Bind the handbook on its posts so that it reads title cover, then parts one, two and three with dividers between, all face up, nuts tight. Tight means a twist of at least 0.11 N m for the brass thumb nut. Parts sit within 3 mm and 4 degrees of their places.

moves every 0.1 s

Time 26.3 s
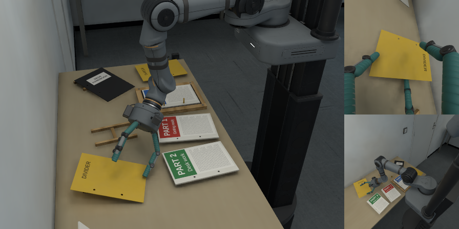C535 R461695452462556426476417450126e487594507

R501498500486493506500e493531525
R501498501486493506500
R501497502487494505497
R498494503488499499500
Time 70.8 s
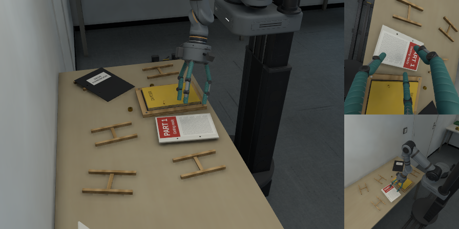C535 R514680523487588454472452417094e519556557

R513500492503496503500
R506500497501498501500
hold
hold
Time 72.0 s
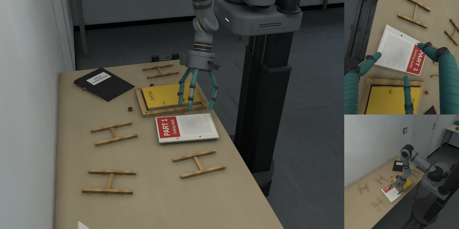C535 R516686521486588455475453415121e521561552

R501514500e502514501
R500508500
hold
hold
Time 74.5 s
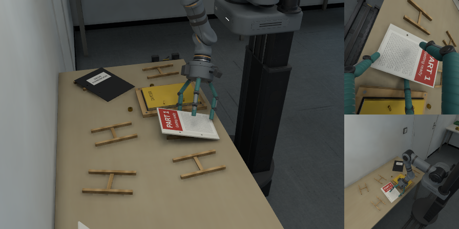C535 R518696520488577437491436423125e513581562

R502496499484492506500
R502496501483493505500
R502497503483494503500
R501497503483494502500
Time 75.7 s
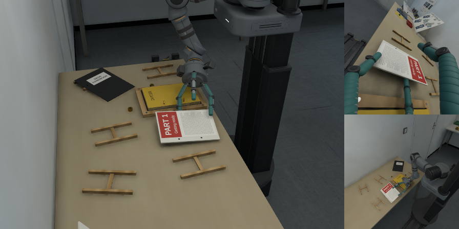C535 R517689522497536407487407465113e502605594

R490494501500506488473
R490495501500506488500
R490496501500505488478
R491496501500505488500
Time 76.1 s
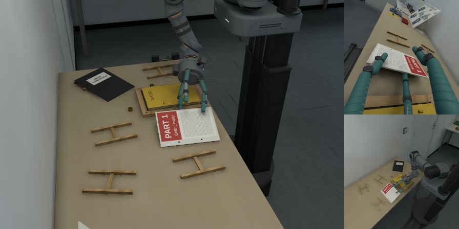C535 R513686523496537407467412466081e499602594

R492497501499505487480
R492499501499505487500
R492501501499505488480
R493502502500505488500
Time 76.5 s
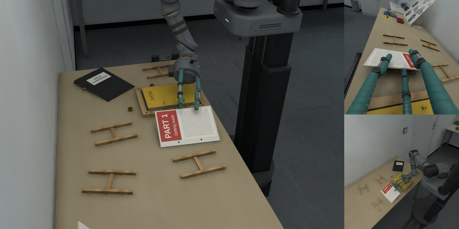C535 R509686523496537407447420470057e495602595

R494503503500505488480
R494504503499505488500
R494505502499505488481
R494505502500506488500
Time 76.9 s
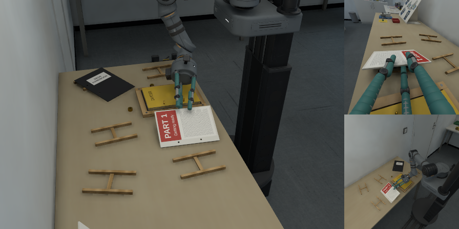C535 R507688524496537407431432476033e492604596

R496506502500506488467
R497506502499505487500
R497506501499504488500
R497504501500503493500
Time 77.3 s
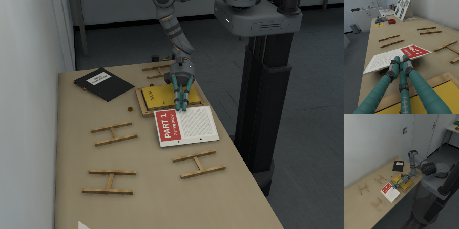C535 R505690525496537407418446482011e490607597

hold
R500498500
R500496500
R500492500
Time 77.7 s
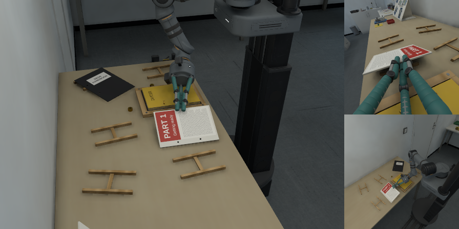C535 R505690525496537407417447483010e489606597

R501488500
R501485500
R500484500
R500490500
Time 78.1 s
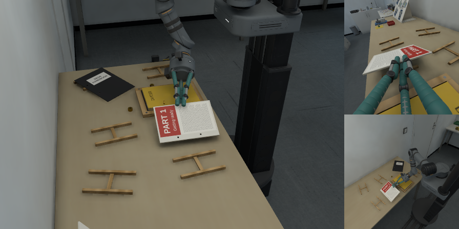C535 R505684525495538408417447483010e489600597

hold
hold
hold
R496493514497500499500
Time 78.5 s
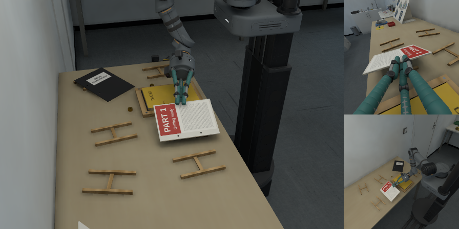C535 R505683525496537407417447483010e489600597

R492487529495499499500
R488487541494499499500
R487491547494499499500
R487497550494499499500
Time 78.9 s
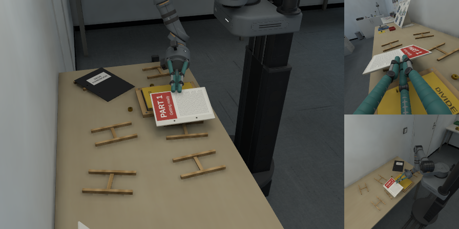C535 R500678541497530405416447486010e487599620

R487501550494499499500
R486505550493499499500
R486508550494498499500
R487511547494499499500
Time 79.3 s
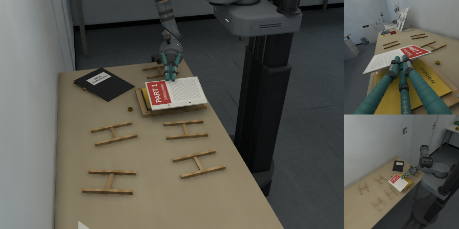C535 R494680563500520402416448489010e487606642

R488512543495499499500
R491511536
R493510527
R496506515500501500500e506505505
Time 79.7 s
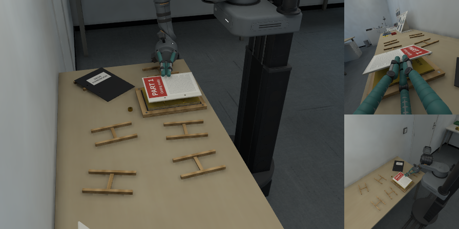C535 R490685579501516401415448491010e488614654

hold
hold
hold
hold
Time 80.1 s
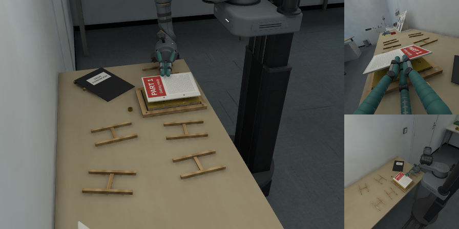C535 R490685580500516401415448491010e490614653

R500504501498500500500
R499508501
R499508501499500499500
R500506501
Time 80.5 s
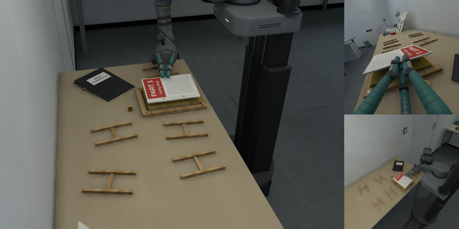C535 R489688580501514401415448492010e490618653

R500504501500500500500
R499502501
hold
R499501499
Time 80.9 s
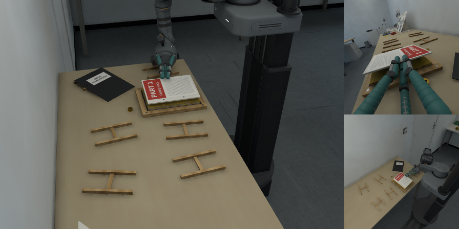C535 R489689581501514401415448492010e490619653

R500501498
R501501498
R502501500
R502501502
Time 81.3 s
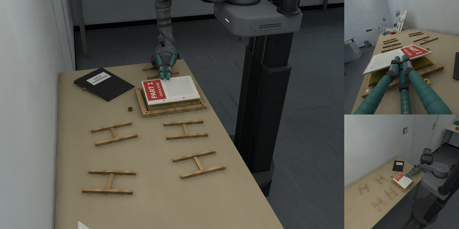C535 R490690580501515401415448492010e490620653

R500502502
R499503501
R499503500
hold
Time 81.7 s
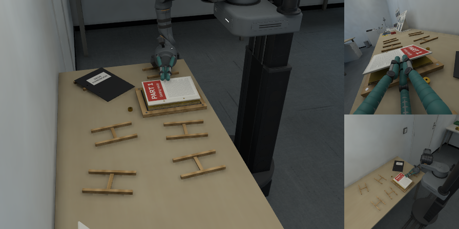C535 R490691580501514401415448492010e490621653

hold
hold
R500499500500500500510
R500497501501500500520
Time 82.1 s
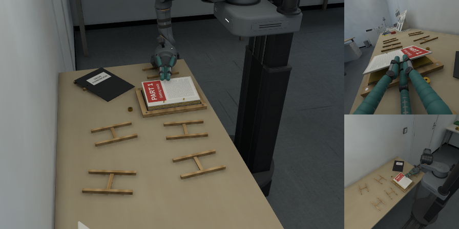C535 R489691580501515401415448492015e490621653

R500496501504500500500
R500495501507500500524
R499494503510500500500
R498494506511500500520
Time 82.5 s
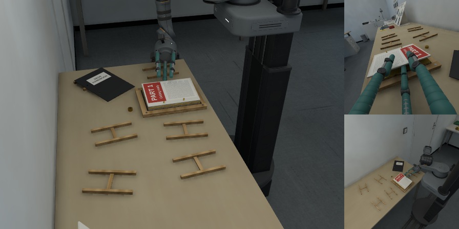C535 R489688581500527404415449486044e490611653

R497494508512500500500
R497493509513499500521
R497488508514499500500
R496482506515500500519
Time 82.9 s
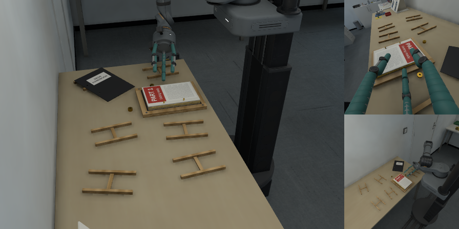C535 R487684585500547411415453475068e490593649

R497477502515500500500
R499475497513499500523
R500478493511499500500
R500484491510500500500
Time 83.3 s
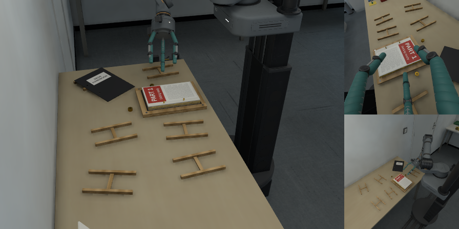C535 R487674584500564423415459466094e494570636

R500492493506500500500
hold
hold
hold
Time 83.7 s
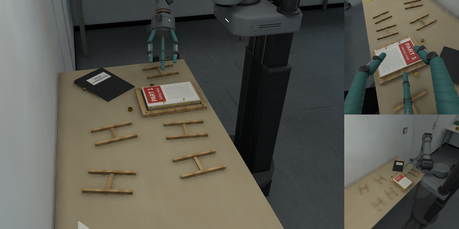C535 R487673583500566425415461465094e495565631

R486503509497505502491
R472507518495510503478
R463510526493513504500
R458511529493516505471
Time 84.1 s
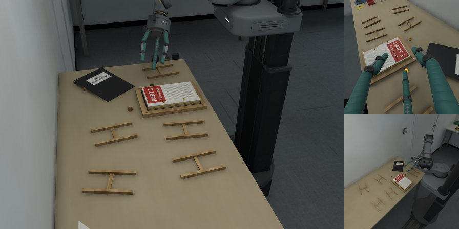C535 R474676591486560421413454481077e494572639

R456511530493517505500
R456511530493517505475
R456511530493517505500
R456511531493518505485
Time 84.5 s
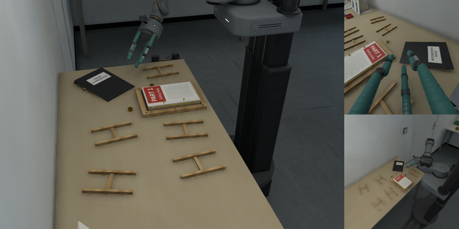C535 R455681604462549421415448508046e492586650

R456511531493518506500
R456511530493518506500
R457511530493517505500
R460510529494516504500
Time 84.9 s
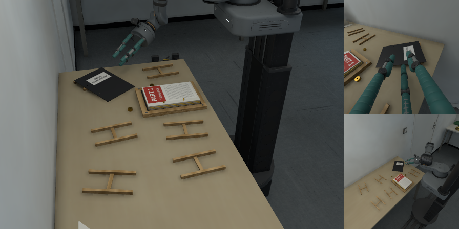C535 R436686617441537428424445534039e491600657

R467508524496512503500
R475507518498508502500
R485504510e500511497
hold
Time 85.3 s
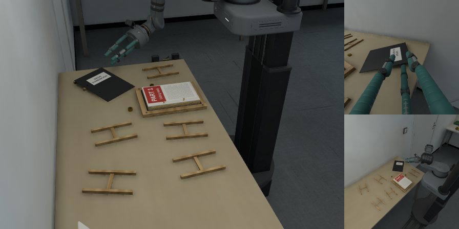C535 R427688623434533432429444543039e490608658

R500500500
hold
hold
hold
hold
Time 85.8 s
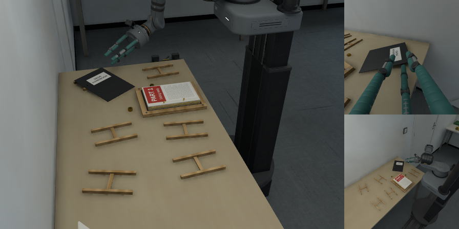C535 R427688623433533433429444543039e490608657

R497506499499500501500
R494513499498500503500
R494515499498500503500
R495513497498500502500
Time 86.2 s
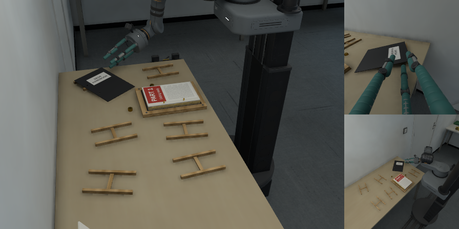C535 R425692623433529432431443544039e489615657

R496510496
R497506496499501500500
R497504498
R498503498
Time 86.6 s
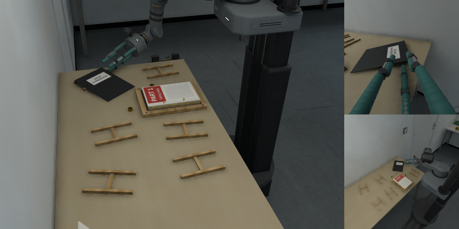C535 R424696621432528432431443545039e488620656

hold
hold
hold
R500501500
hold
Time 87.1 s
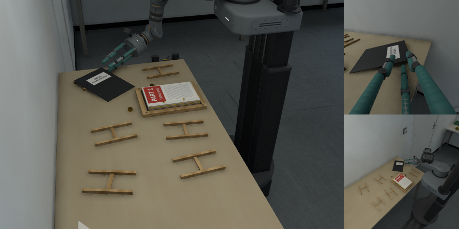C535 R424696621432528432431443545039e488620656

hold
hold
R496500497
R493500494
